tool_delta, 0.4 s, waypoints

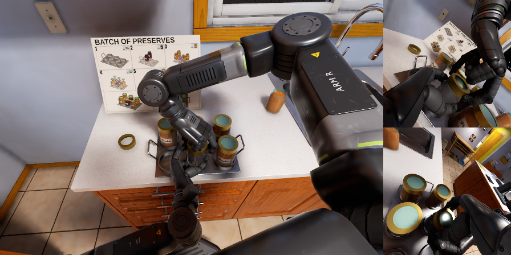R 18 452 313, 0 100 0, 93 0 -37, 54, tips 15 12 124, 24 81 125, 6 81 125, -10 43 56, -22 42 51. L 15 495 308, 57 21 79, 81 0 -59, 59, tips 15 -10 125, 24 -84 126, 7 -84 125, -10 -43 56, -22 -41 51. Base. Head -20 50. Camera 564, 0 76 64, 100 0 0

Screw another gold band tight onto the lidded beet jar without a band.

R500499500499500497485t503535492i498481497m500482495r500500500l501499501 L500500500500500500485t501464492i498519498m500517497r500500500l500500500 B500500500
